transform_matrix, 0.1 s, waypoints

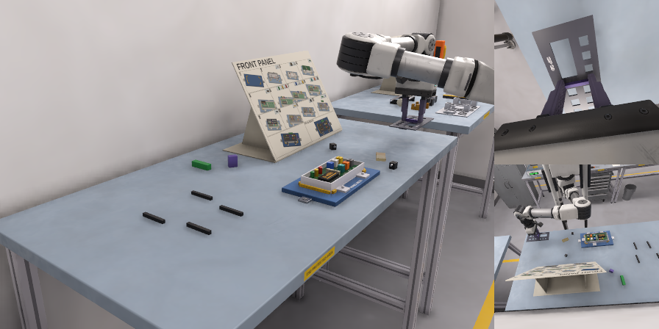R 545 -272 80, -1 0 -100, 100 -2 -1, 39. Base. Camera 131 1137 416, 57 -75 -34, -80 -60 0
matrix: 0.018 1.000 -0.008 0.545 1.000 -0.017 0.003 -0.272 0.003 -0.008 -1.000 0.080; gripper: 0.039
base: 0.000 0.000 0.000

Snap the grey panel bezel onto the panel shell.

matrix: 0.021 1.000 -0.009 0.545 1.000 -0.021 -0.003 -0.271 -0.003 -0.008 -1.000 0.080; gripper: 0.000
base: 0.001 0.022 0.000
